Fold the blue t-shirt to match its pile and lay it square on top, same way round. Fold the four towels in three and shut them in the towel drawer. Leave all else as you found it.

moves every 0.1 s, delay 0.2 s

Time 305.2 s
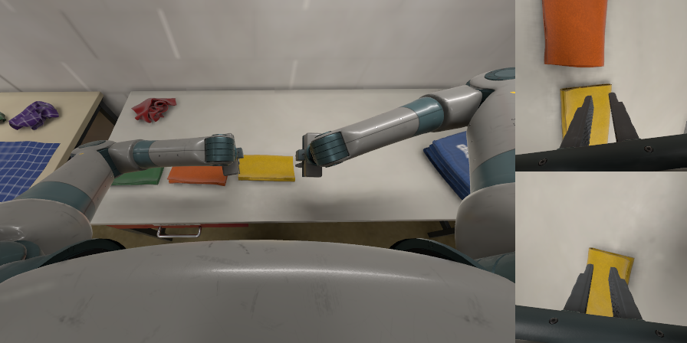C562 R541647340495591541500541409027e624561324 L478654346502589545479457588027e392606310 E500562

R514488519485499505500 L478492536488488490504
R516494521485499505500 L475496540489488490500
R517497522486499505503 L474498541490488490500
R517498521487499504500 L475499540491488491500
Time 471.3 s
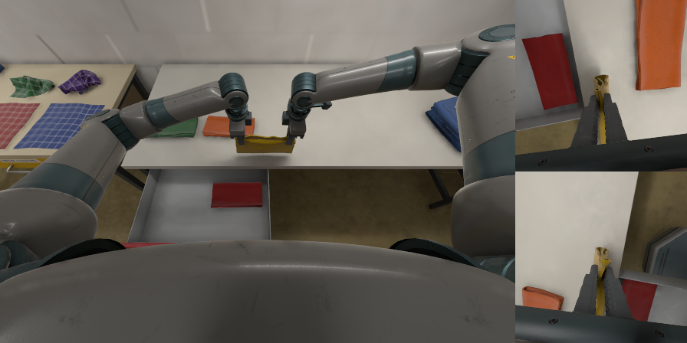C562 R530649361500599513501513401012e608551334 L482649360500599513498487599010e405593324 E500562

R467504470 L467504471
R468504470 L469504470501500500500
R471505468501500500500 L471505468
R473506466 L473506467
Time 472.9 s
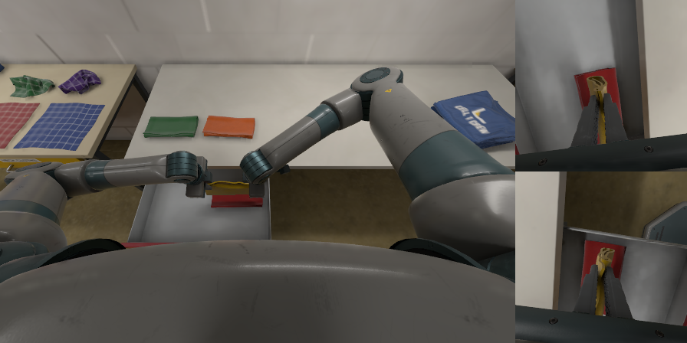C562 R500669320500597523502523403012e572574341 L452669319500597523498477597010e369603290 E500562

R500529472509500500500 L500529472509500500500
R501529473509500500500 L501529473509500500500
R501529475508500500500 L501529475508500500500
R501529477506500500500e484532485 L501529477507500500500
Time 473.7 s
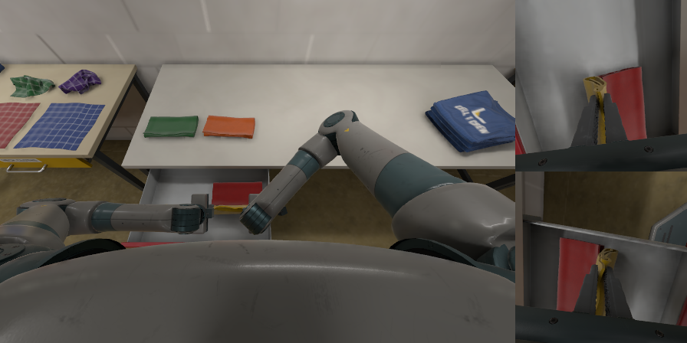C562 R500689303500593538502538407012e560599332 L452689302499593538498462593010e369616273 E500562

R501524486499500501500e511527482 L501524487499500500500
R501522486498500500500e511525483 L501521486498500500500
R501519485496500500500e508517488 L501518486496500500500
R501517485494500500500 L500516485494500500500
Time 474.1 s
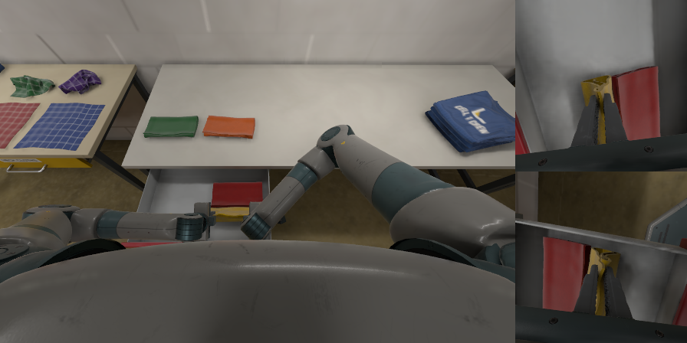C562 R500699299499593537502537407012e561608327 L452699298499593537498463593010e370619269 E500562

R500514486493500500500 L500514485493500500500
R500512486493501500500 L500512485493500500500
R501509487494500501500 L501510487494500500500
R501507488495500501500 L501508488495500500500
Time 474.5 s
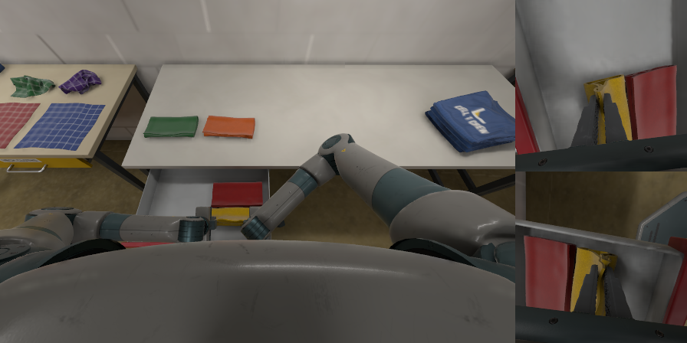C562 R500705294500595531502531405012e562613323 L452705293500595531498469595010e371620268 E500562

R501506490496500501500 L501506490496500500500
R501505492496500500500 L500504492496500501500
R501503494 L500503494
R501502495 L500501496498500500500
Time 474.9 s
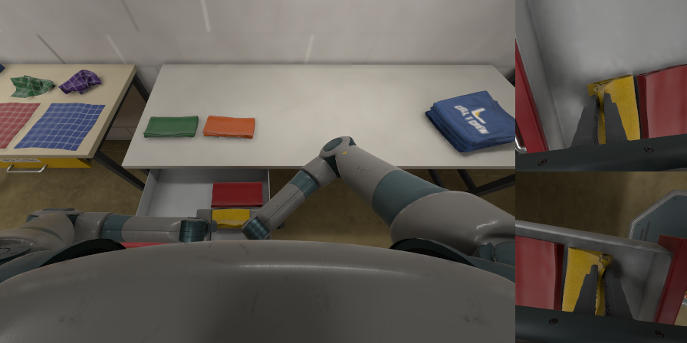C562 R500707290499597525502525403012e564614322 L452707290500597526498474597010e371621267 E500562

L501501497498500500500
L501500498
hold
hold
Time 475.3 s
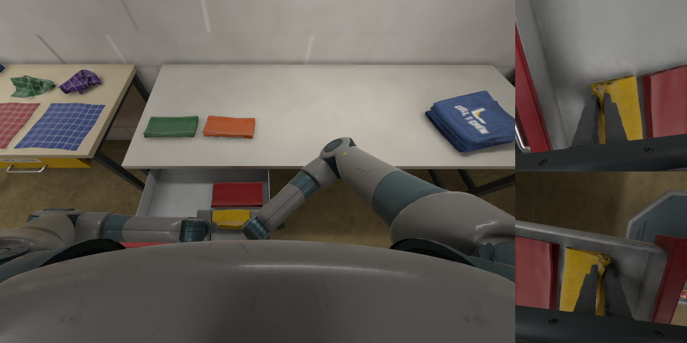C562 R500708289500597524502524403012e564615322 L452708288499597524498476597010e371621267 E500562

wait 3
R502500500 L502500500
hold
hold
L502499499
hold
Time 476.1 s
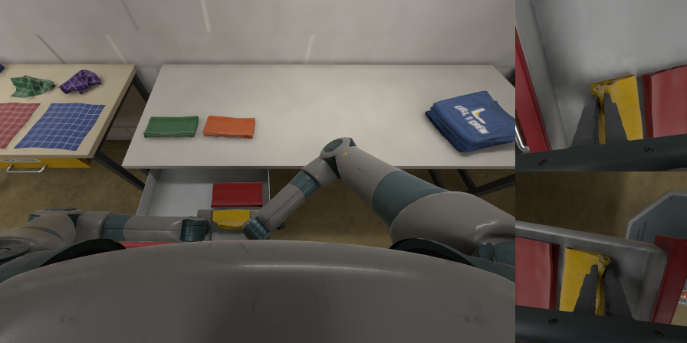C562 R501708289500597524502524403012e564615322 L453708289499597523498477597010e372621268 E500562

hold
hold
R501500499500500500518 L501499499500500500520
hold
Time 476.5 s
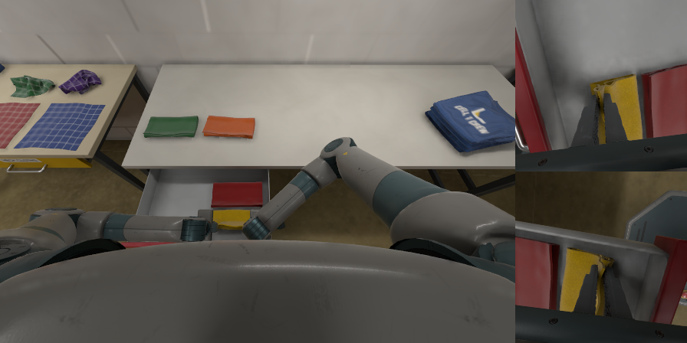C562 R501708289500597523502523403012e564615322 L453708289499597523498477597010e372621268 E500562

hold
hold
hold
hold
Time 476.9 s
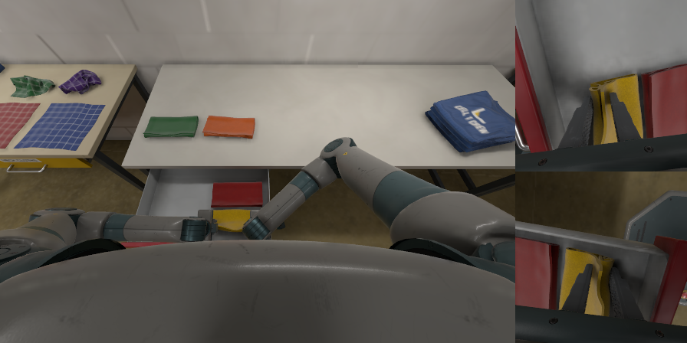C562 R501708289500597523502523403030e564615322 L453708288499597523498477597030e372621268 E500562

hold
R501499498498501500500 L500499498499500500500
R501498495496501500500 L500498495497501500500
R500497492492501500500 L501498492493501500500
R500497488489500501500 L501497488489500500500
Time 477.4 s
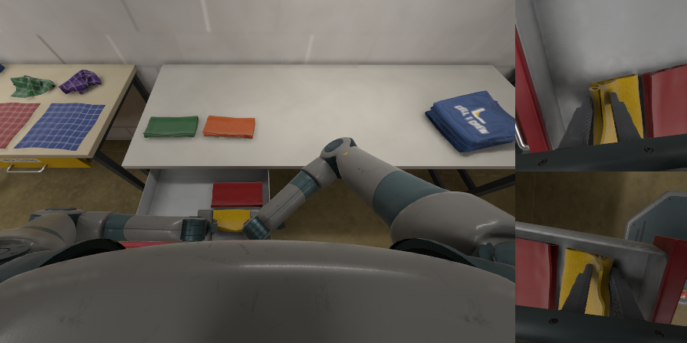C562 R501708289500597522501522403030e564615322 L453708288499597522498478597030e372621268 E500562

R500496485487500501500 L501496485487500500500
R501495484487500500500e507492506 L501495483487500500500
R501493484489500500500e504492506 L500494484489500500500
R501492485491500500500 L500492485491500500500
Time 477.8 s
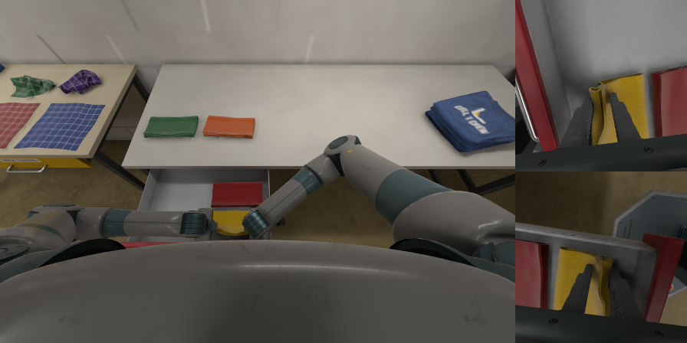C562 R501707285500599510501510401030e567613323 L453707284500599511499489599030e371620270 E500562

R501488488 L500488488
R501484492497500500500 L501483492
R501477499 L501476499499500501500
R501470506500500500503 L501470506499500501503
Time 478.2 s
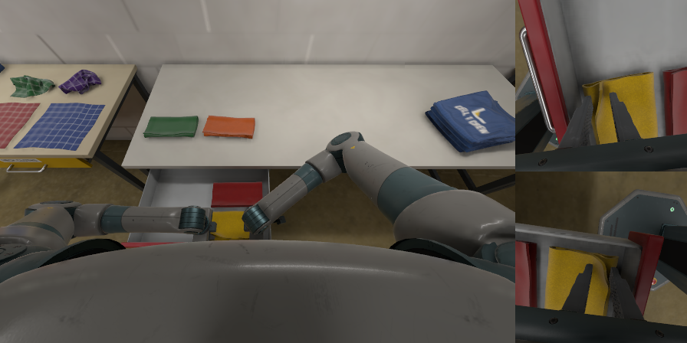C562 R501704281500600500501500400030e568611324 L453705280500600501499499600030e371619272 E500562

R501465513 L501465513
R501463518501500500504 L501464518500500500504
R501464524502500500500e503469518 L501464523502500500500
R501466527503500500500 L501466527504500500500
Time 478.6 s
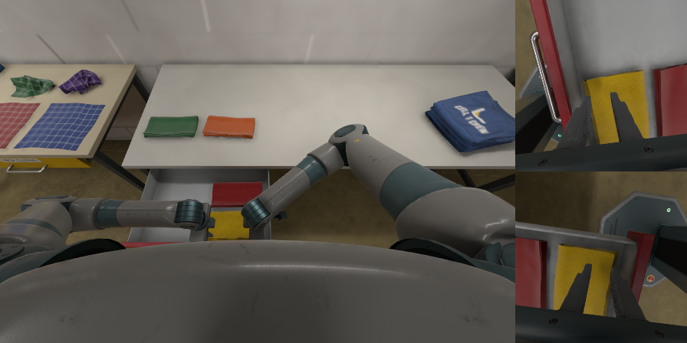C562 R501695283500600500501500400037e569607327 L453695282500600500499500600037e370616274 E500562

R501470528504500500500 L501469528505500500500e499485520
R501475527504500500503 L501474527505500500503
R501481522504500500500 L501480521
R501487515 L501486515
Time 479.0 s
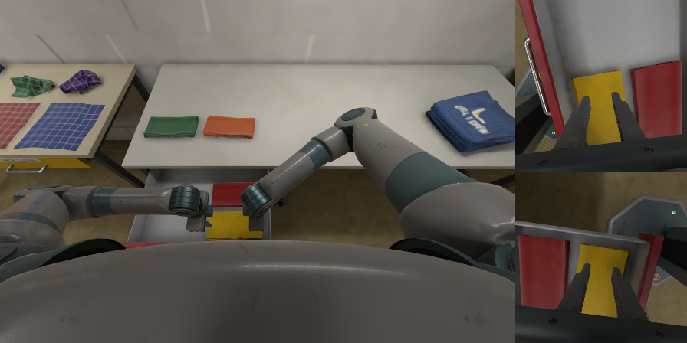C562 R501684292500600504501504400040e570597333 L453684291500600505499495600040e369612280 E500562

R501492508 L501492508501500500500
L501496503
hold
hold
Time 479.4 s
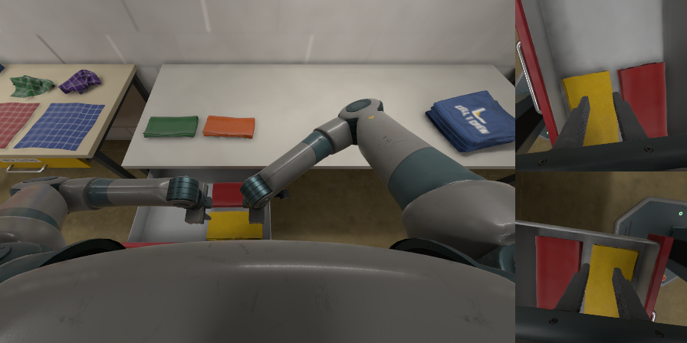C562 R501679297500600506501506400040e571591335 L453679296500600507499493600040e369608284 E500562

hold
B500504500
B500514500
B501525500
B501536500
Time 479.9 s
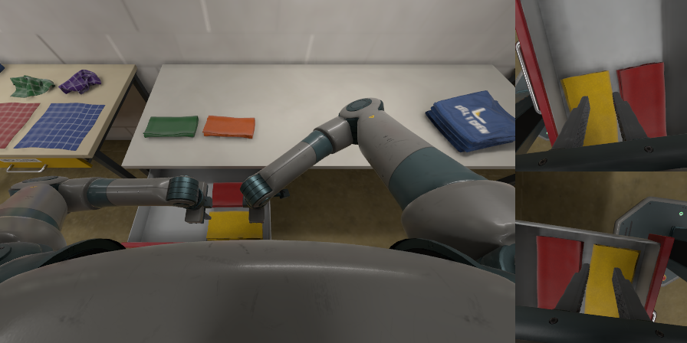C562 R500679298500600506501506400040e570591336 L452679297500600507499493600040e368608284 E500562

B502546500
B502554500
B502559500
B502563500
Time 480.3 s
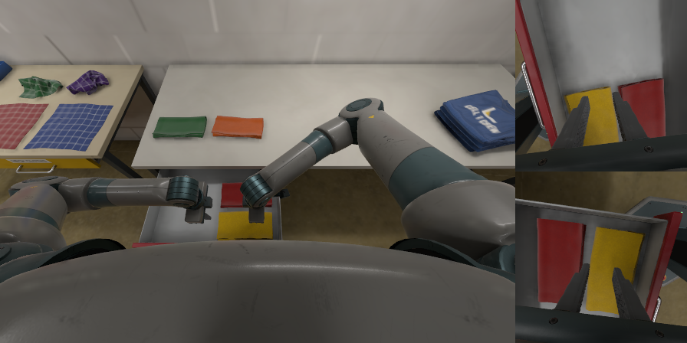C562 R500679298499600506501506400040e570591336 L452679297500600507499493600040e367608284 E500562

B502565500
B502564500
B502562500
B502558500
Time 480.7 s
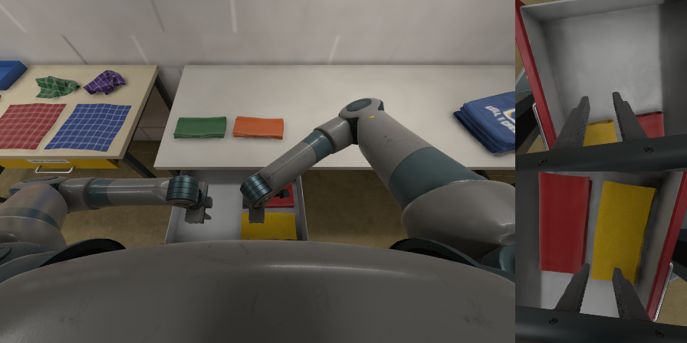C562 R501679298500600506501506400040e571591336 L453679297500600507499493600040e368608284 E500562

B501551500
B501542500
B501533500
B501523500
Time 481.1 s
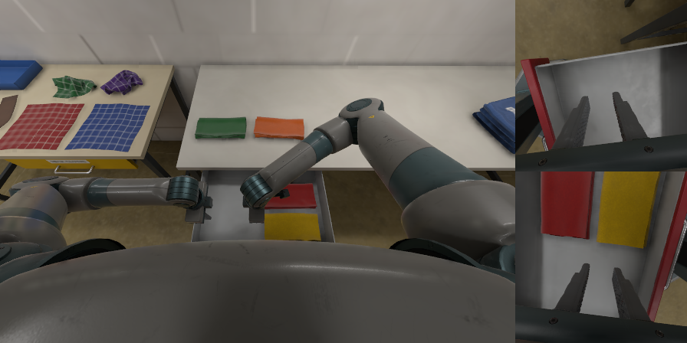C562 R502679298500600506501506400040e571591335 L453679297501600507499493600040e368608284 E500562

B500511500
hold
hold
hold
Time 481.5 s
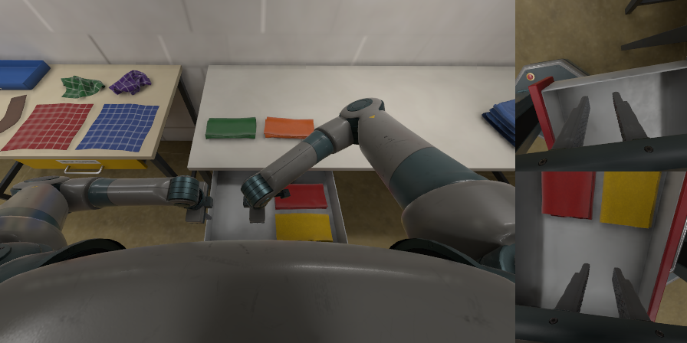C562 R502679298500600506501506400040e573591335 L454679297501600507499493600040e371609284 E500562

hold
hold
hold
hold
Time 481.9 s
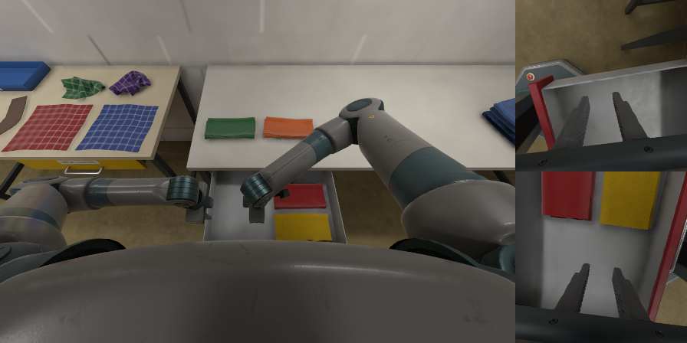C562 R500679298500600506501506400040e570591336 L452679297500600507499493600040e368608284 E500562

hold
R503498501 L503497501
R504496504 L504496505
R508492510 L508492511
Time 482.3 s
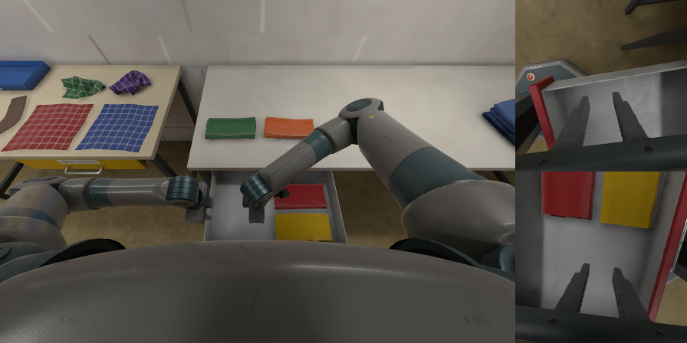C562 R501679298500600506501506400040e571591336 L453679297500600507499493600040e369608284 E500562

R512488516500500500503 L512488517500500500503
R517484523 L517483524
R521480530500501500500 L521480530500501501500
R526477536 L526477537
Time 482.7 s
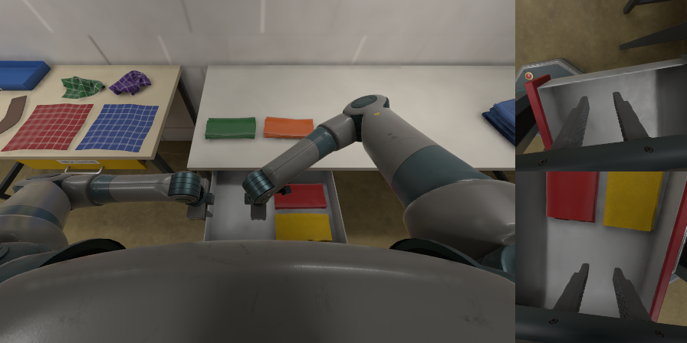C562 R503677301500600506501506400043e574588336 L455677300501600507499493600043e371608287 E500562

R529476542500501500503 L529476542
R532478545 L531478546500501500500
R534481547500501500500e542466496 L532481548500501500504
R534486548e540469494 L533486549
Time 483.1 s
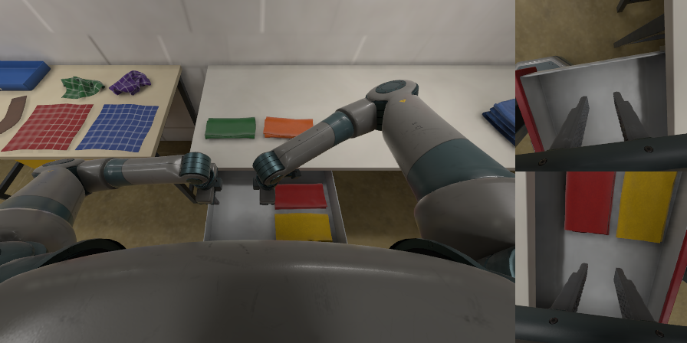C562 R510670312500600506500506400046e585578338 L462670312500600507500493600043e378607297 E500562

R534491549501501500500e537474492 L534491550501501500500
R534494549501501500500e534478491 L534494551501501500500
R535496550501501500503e531481490 L534495552
R535496550 L534496551
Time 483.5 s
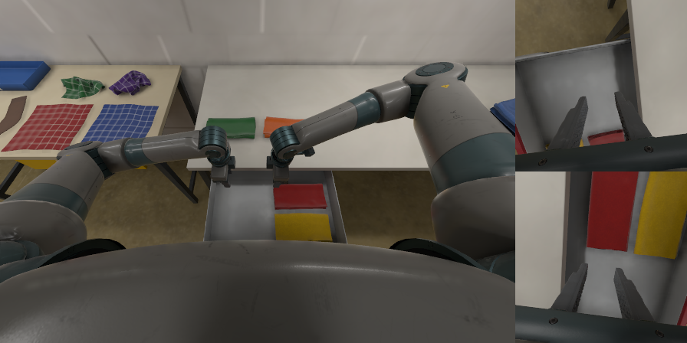C562 R521665329500600506499506400046e599568336 L472665328500600506501494600047e389604309 E500562

R535496550 L534496551501501500500
R534497549501501500500 L533497551
R534497549 L533497551501501500503
R534497550 L533497551501501499500
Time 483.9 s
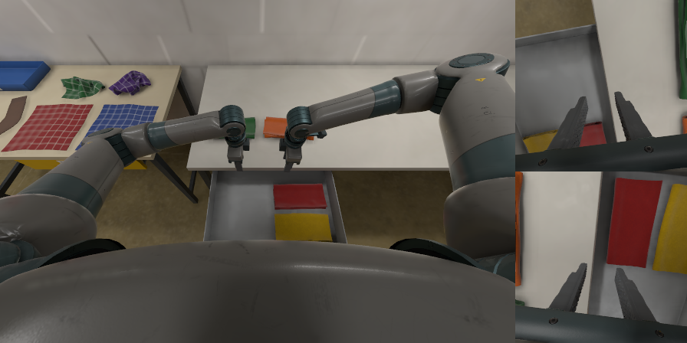C562 R532664346500600506499506400049e609562333 L483664346500600506502494600047e402602318 E500562

R534498550500501500500 L533498551
R534498549e506496497 L533498551501501499500
R533499547501501500500e501497500 L532499550501501500500
R531500545501501500500 L530500547
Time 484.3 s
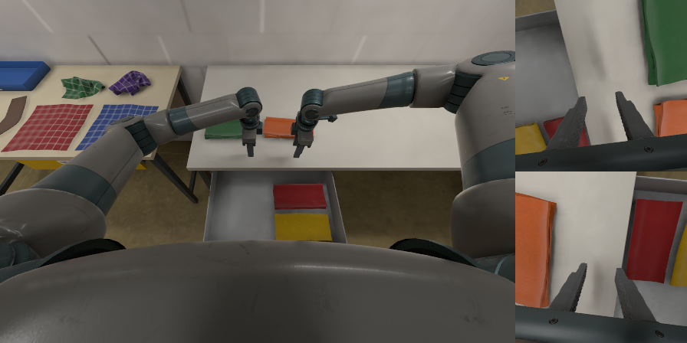C562 R543664363500600506498506400049e614559330 L494664364500600506503494600050e416598326 E500562

R529503541 L527503543
R525505537 L524506538
R522507532 L521508533
R518508528 L518508528
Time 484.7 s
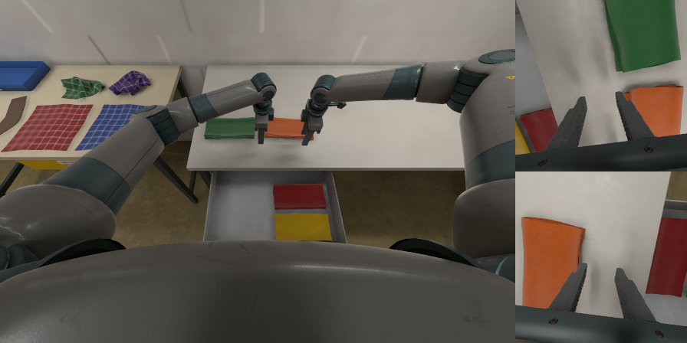C562 R553664379500600506497506400049e615559330 L505664381500600505504495600050e433594331 E500562

R515508523 L515508524
R512506519 L511506520
R509505514 L509505515
R506503510 L506503510
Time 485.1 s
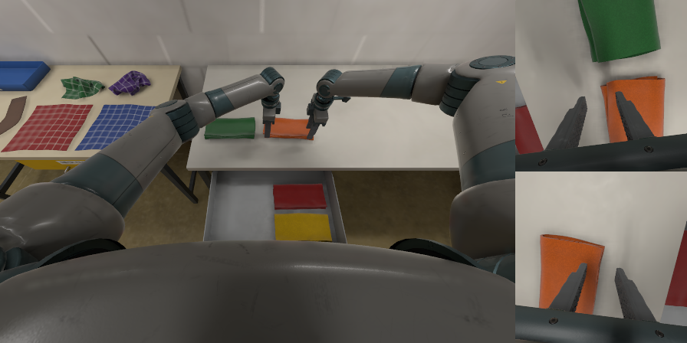C562 R560667390499600506496506400049e613562330 L511667391500600506504494600050e446592332 E500562

R504501506 L503502506
R502500503
L499500501
hold
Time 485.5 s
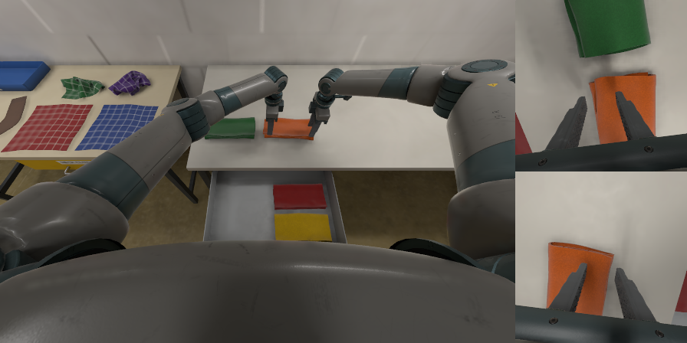C562 R563669394500600506497506400049e612563330 L514669396500600506504494600050e453590332 E500562

hold
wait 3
R498498498 L498498498
R497497498
hold
